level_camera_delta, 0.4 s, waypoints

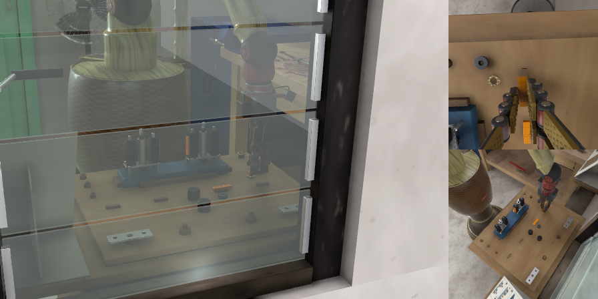R 91 526 1344, 3 100 1, 40 0 -92, 12. Base. Camera 596, 1 34 94, 100 -2 0

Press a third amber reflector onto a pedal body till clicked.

R334491474513501470488 B500500500
